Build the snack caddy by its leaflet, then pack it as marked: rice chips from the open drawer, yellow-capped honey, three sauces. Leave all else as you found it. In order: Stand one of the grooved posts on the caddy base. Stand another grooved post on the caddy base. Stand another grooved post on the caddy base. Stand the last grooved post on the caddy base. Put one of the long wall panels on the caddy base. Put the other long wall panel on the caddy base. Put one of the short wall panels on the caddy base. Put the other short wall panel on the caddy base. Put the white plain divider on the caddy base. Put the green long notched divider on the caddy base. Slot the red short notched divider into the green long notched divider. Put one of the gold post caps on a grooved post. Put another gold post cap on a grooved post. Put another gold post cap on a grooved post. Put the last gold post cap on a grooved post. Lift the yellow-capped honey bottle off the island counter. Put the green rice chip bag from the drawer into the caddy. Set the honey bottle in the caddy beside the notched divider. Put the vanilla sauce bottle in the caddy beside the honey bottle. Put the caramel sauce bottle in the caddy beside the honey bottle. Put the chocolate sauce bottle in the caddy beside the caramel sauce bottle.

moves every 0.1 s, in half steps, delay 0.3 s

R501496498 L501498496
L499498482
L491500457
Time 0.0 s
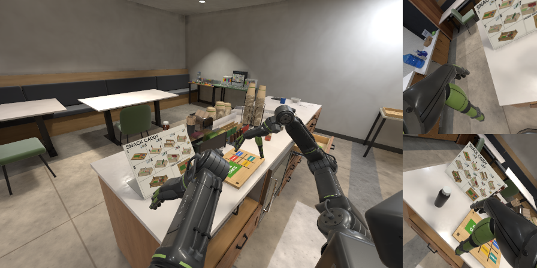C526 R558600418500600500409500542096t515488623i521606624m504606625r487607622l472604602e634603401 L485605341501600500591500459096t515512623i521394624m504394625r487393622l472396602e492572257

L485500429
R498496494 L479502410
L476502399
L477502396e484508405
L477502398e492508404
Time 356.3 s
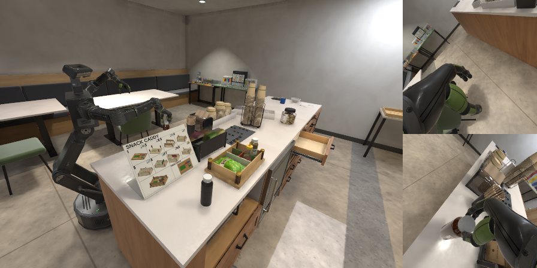C526 R428632581500600500564500577034t515521624i525571625m505569625r490540561l479540555e371594500 L299597695500600500420500440071t515496625i524410626m507410625r490459566l478461559e215585699

hold
Ri496480494l500501498
hold
Rr499501499l500501499
hold
R498492501
R498486499r500501499l500501499
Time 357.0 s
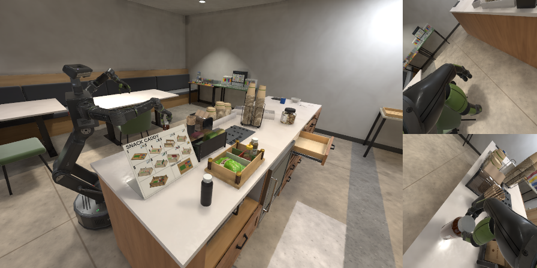C526 R428632581500600500564500577034t515521624i524571625m506569625r490541557l478541552e371594500 L299597695500600500420500440071t515496625i524410626m507410625r490459566l478461559e215585699

R493464498
R483442499500502500500
R462422499500504500500e497476497
R445412498500508500500e493472492
R434412497500510500500e490470488
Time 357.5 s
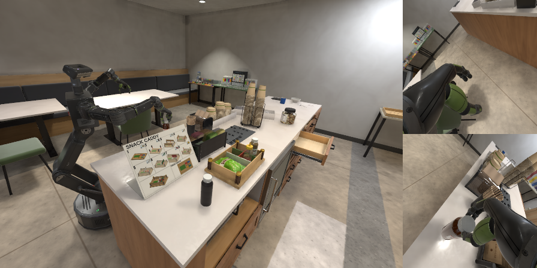C526 R426624581500600500564500577034t515521624i524571625m505569625r490542556l478542551e370593500 L299597695500600500420500440071t515496625i524410626m507410625r490459566l478461559e215585699

R430418496500510500500
R430418496500510500500
R430418498500510500500
R429418499499510502500
R429418499499512502500
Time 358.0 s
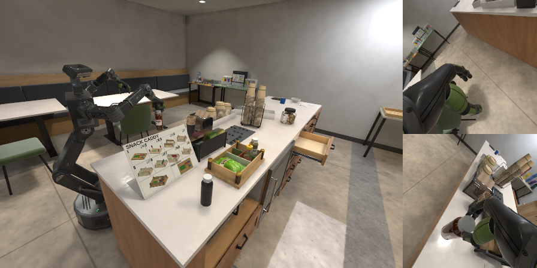C526 R411604580501600500570499571034t515521624i524571625m505569625r490542556l478542551e368586497 L299597695500600500420500440071t515496625i524410626m507410625r490459566l478461559e215585699

R430418498500510500500
R435424499500508500500
R447440497498508501500
R462456499498506501500
R477470499501504502500e496478507
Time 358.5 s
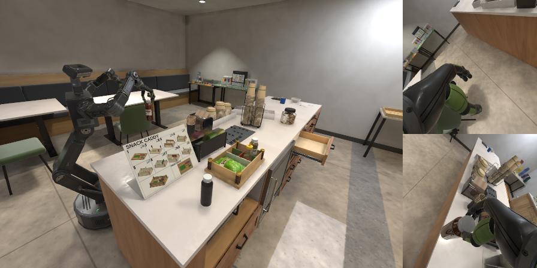C526 R392583580501600500577499564034t515521624i524571625m505569625r490542556l478542551e368577500 L299597695500600500420500440071t515496625i524410626m507410625r490459566l478461559e215585699

R487480498
R493488498
hold
R498496499
hold
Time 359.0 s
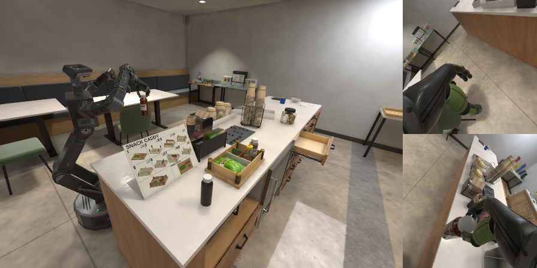C526 R387577580500600500579500561034t515521624i524571625m505569625r490542556l478542551e367573502 L299597695500600500420500440071t515496625i524410626m507410625r490459566l478461559e215585699

hold
hold
hold
hold
B499499501
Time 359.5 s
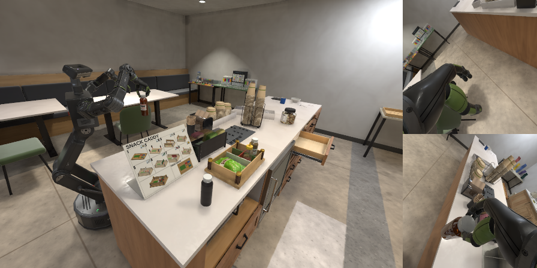C526 R387577580500600500579500561034t515521624i524571625m505569625r490542556l478542551e367573502 L299597695500600500420500440071t515496625i524410626m507410625r490459566l478461559e215585699

B497499501
B496498501
B495497502
B493496503
B492496503
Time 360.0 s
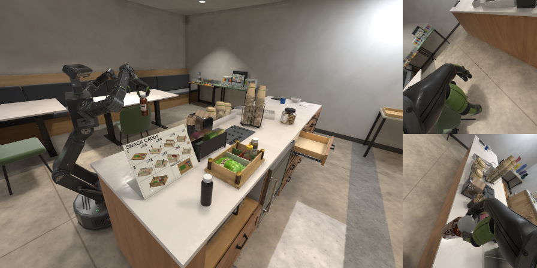C526 R386577579500600500579500561034t515521624i524571625m505569625r490542556l478542551e367573501 L298597694500600500421500439071t515496625i524410625m507410625r490459566l478461559e215585698

B492496503
B492496504
B491496504
B491495504
B491495503
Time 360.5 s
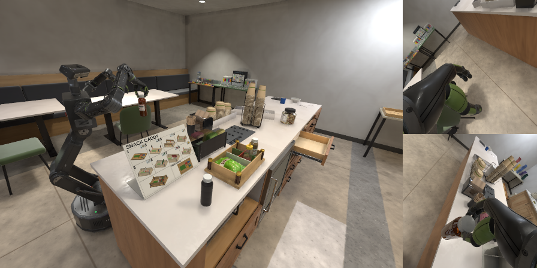C526 R384577576500600500578500562034t515521624i524571625m505569625r490542556l478542551e366573499 L294597690500600500421500438071t515496625i524410626m507410625r490459566l478461559e211585694

B491496503
B492496503
B493496503
B494497503
B495498502
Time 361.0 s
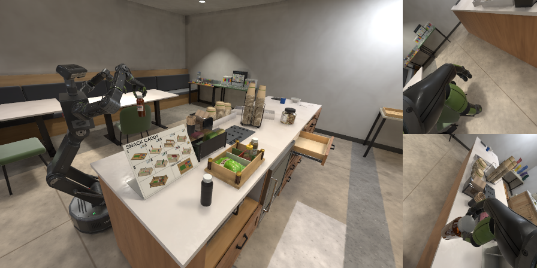C526 R381577573500600500577500563034t515521624i524571625m505569625r490542556l478542551e364573495 L290597686500600500422500437071t515496625i524410626m507410625r490459566l478461559e207585688

B497498501
B498498501
hold
B499500500
B498500500
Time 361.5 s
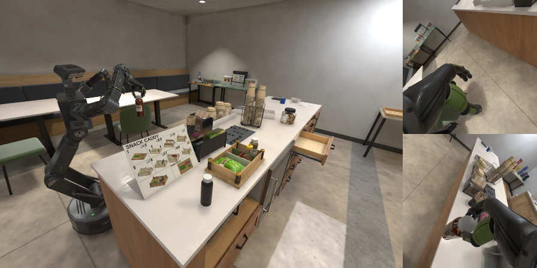C526 R381577572500600500577500564034t515521624i524571625m505569625r490542556l478542551e364573494 L289597684500600500423500437071t515496625i524410626m507410625r490459566l478461559e205585685

B496498501
B495497502
B494497503
B493497503
B492496503
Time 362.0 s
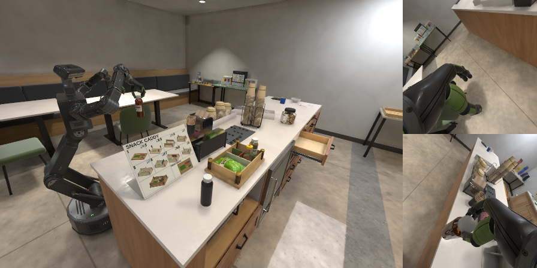C526 R380577571500600500577500564034t515521624i524571625m505569625r490542556l478542551e363573492 L287597682500600500423500436071t515496625i524410626m507410625r490459566l478461559e204585683

B492495503
L498498499 B492495504
B491496504
B491496504
B491495503
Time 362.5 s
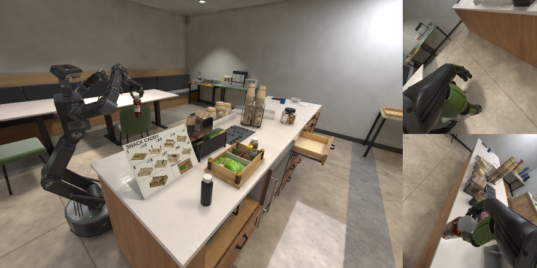C526 R378577568500600500576500565034t515521624i524571625m505569625r490542556l478542551e362573489 L284597678500600500424500435071t515496625i524410625m507410625r490459566l478461559e201585678

Ri497479494m501485495r500501500 B492495503
B492496503
B493497503
B495497502
B496498502
